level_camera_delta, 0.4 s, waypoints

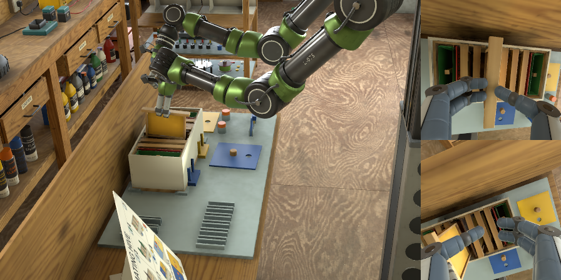R -210 835 1852, -19 98 8, 42 1 91, 20, tips 0 -19 130, 12 18 131, -12 18 131. L -179 863 1714, -17 97 17, 20 -14 97, 10, tips 0 14 129, 12 -13 130, -12 -13 130. Base. Camera 1089, -2 49 87, 100 4 0

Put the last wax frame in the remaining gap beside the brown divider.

R500500500500500500499t500500500i500501500m500500500 L491556501500499498490t500492495i500506497m500505498 B500500500
